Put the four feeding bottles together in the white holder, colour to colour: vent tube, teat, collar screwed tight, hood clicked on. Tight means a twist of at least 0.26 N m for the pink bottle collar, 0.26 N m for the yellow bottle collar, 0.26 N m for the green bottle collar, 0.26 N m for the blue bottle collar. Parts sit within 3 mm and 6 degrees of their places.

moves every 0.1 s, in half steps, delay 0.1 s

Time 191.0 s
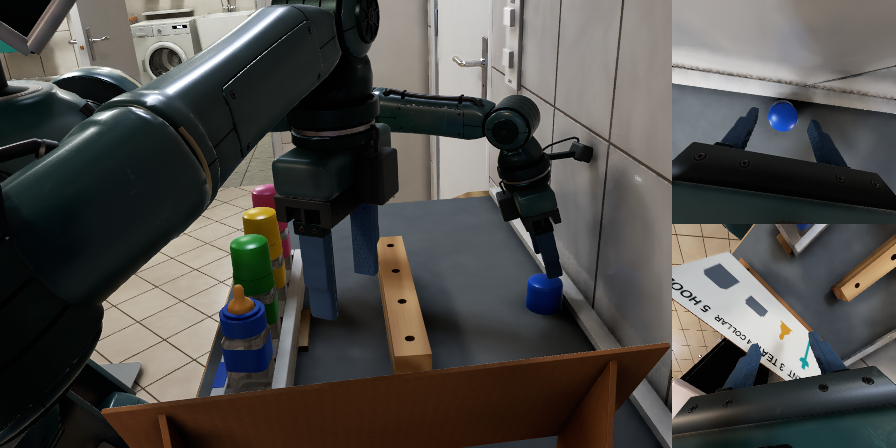C523 R497563362500600500547500588066e461527298 L568608449526597498492500400069e487551484

L500558500
L500540500
L500520500500498500475
L500506500
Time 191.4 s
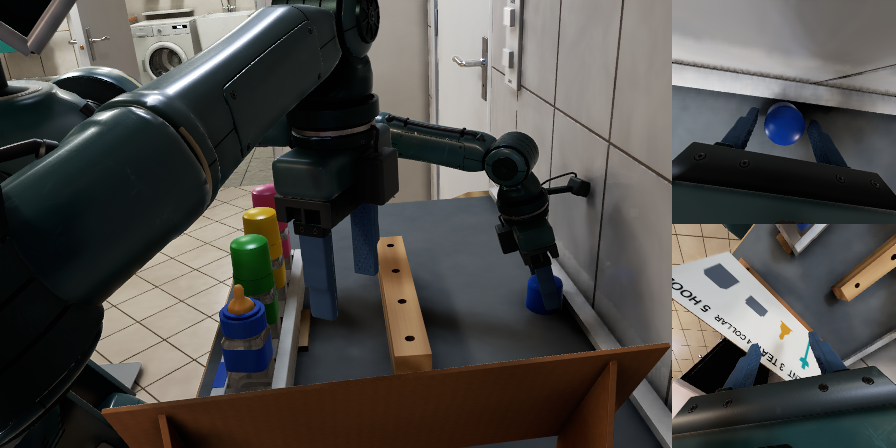C523 R497563362500600500547500588066e461527298 L568620449526597498492500400069e487557482

L500504500500500500500
hold
hold
hold
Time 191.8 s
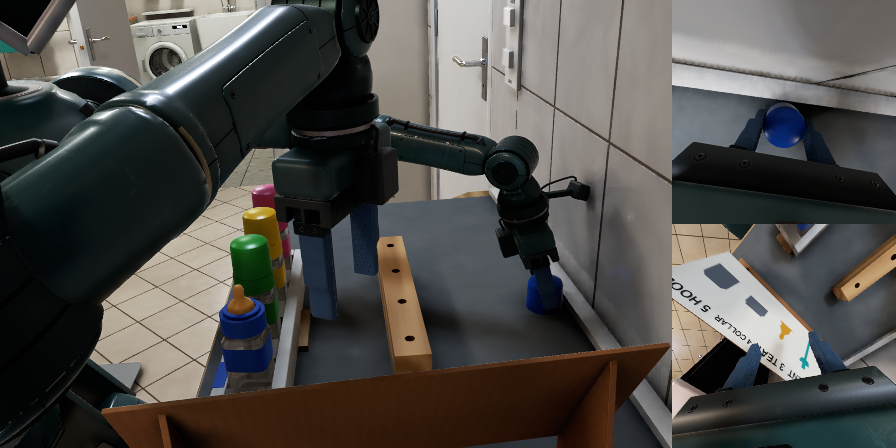C523 R497563362500600500547500588066e461527298 L568621449526597498493500400050e487557482

L500502500500500500492
L498490499500498500500
L497466500500496500500
L480446493500492500500
L449440479500490500500e494456547
L423444468500488500500e489456558
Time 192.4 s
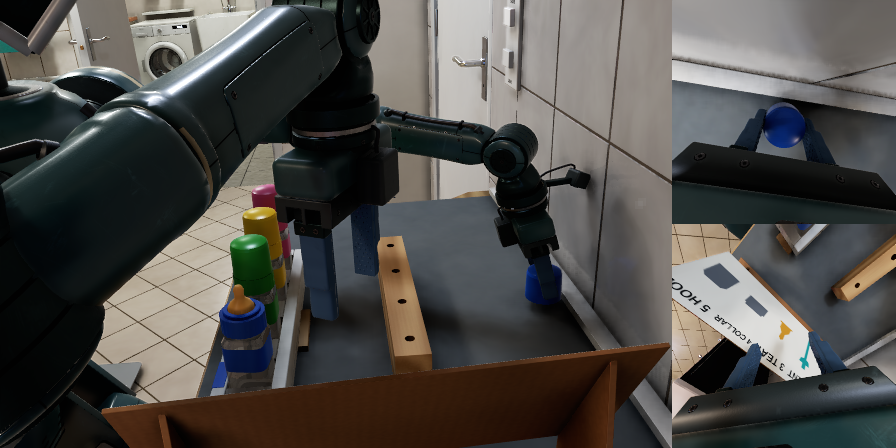C523 R497563362500600500547500588066e461527298 L565613447526597499497500400049e486552488

L412448465499488502500
L410450464499488502500
L409456463499488502500
L410456461500486500500
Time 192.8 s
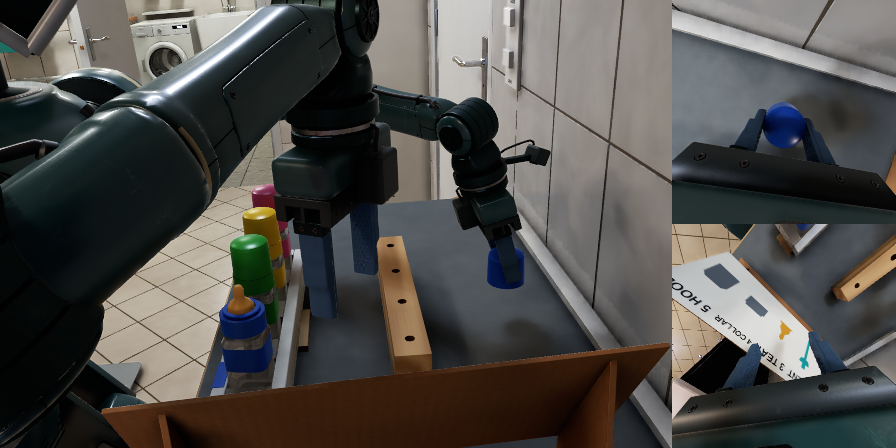C523 R497563362500600500547500588066e461527298 L547602440526596501506500400049e483545497

L407458462502486501500e495468507
L407460462500488503500
L407460462499488502500
L407460462499486502500
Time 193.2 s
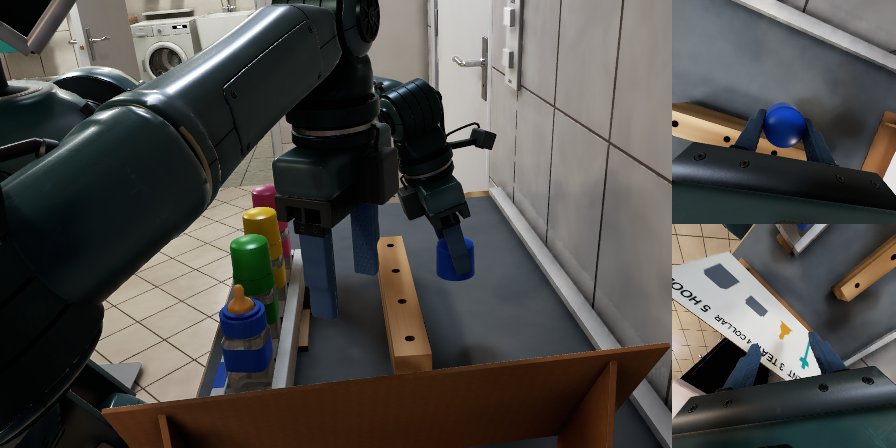C523 R497563362500600500547500588066e461527298 L530594433526596504514500401049e482540498

L407460459499486502500
L407462459500488500500e504468473
L406464460502488501500e505466469
L406466460500488503500e505468462
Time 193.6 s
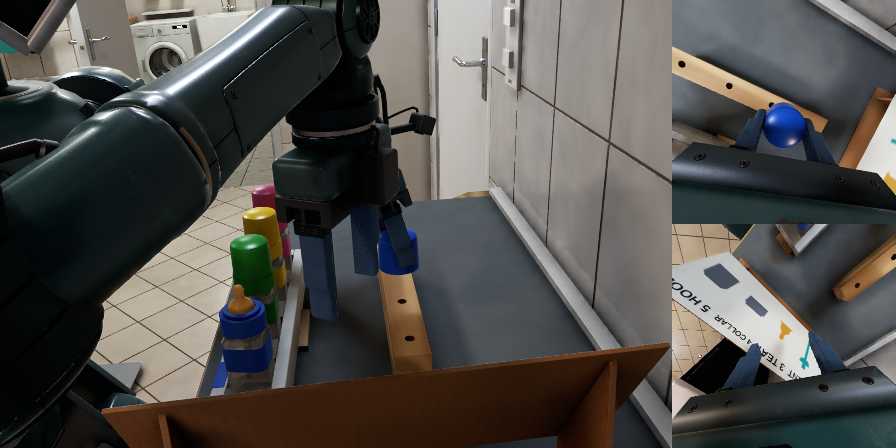C523 R497563362500600500547500588066e461527298 L510586424526596506524499403049e483535495

L406466460499488502500
L406468460499488502500
L406470460500486500500
L406474460502486501500e499460438
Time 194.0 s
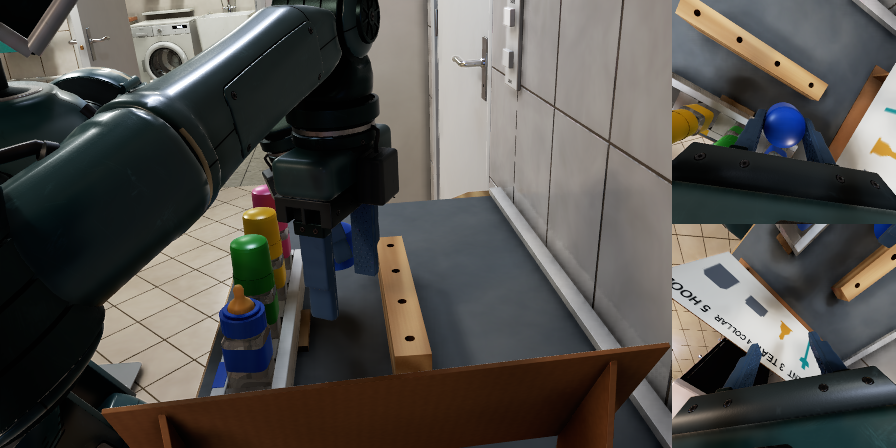C523 R497563362500600500547500588066e461527298 L490579416525597508532500405049e484528486

L404478459499488502500e487440435
L412488465499490502500e484444440
L431506473500490500500
L457514482
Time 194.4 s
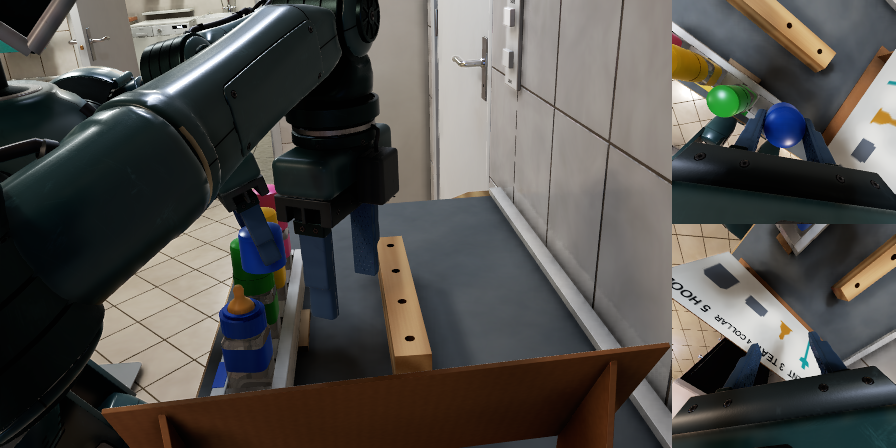C523 R497563362500600500547500588066e461527298 L471574407524596511541500409049e482518472

L481508492499498502500
hold
hold
hold
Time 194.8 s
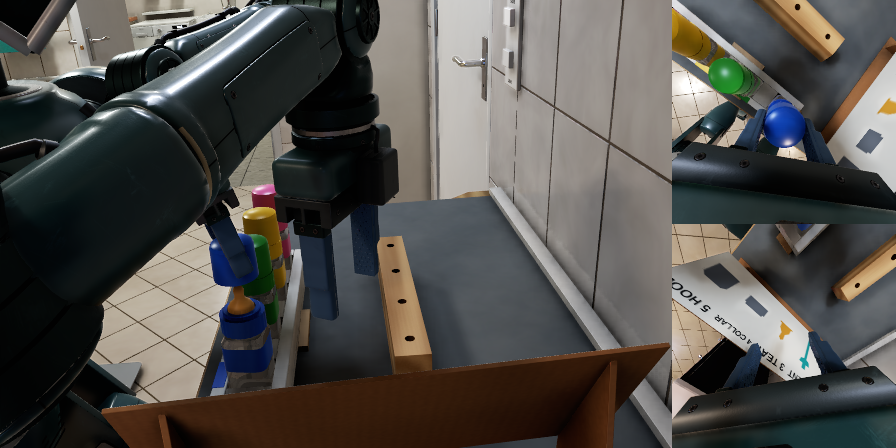C523 R497563362500600500547500588066e461527298 L465576405523597511543500410049e482517468

L500520500
L500540500
L500548500
L500546500
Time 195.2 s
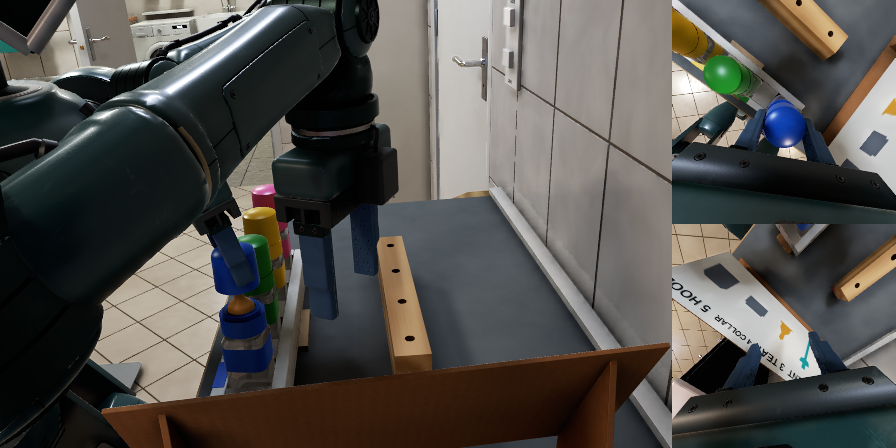C523 R497563362500600500547500588066e461527298 L465581405523597511543500410049e483520467

L498542499
L500536500
L500532500
L500540500
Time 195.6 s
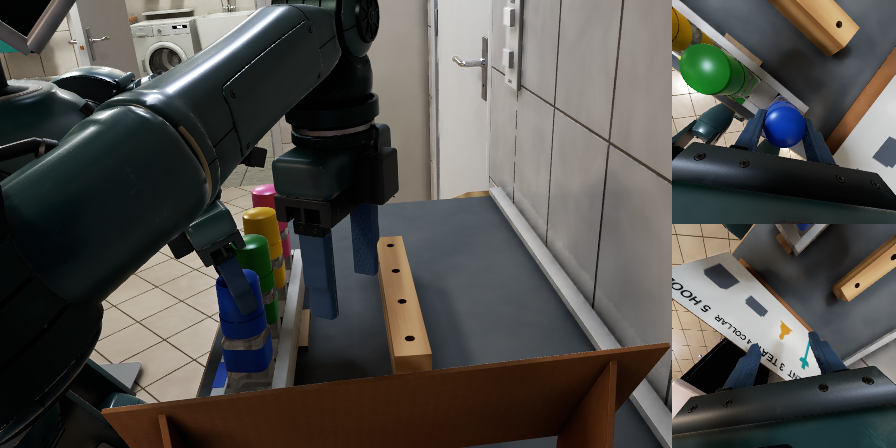C523 R496563362500600500547500588066e461527298 L465587405524596511543500410049e484522465

L502542501
hold
hold
hold
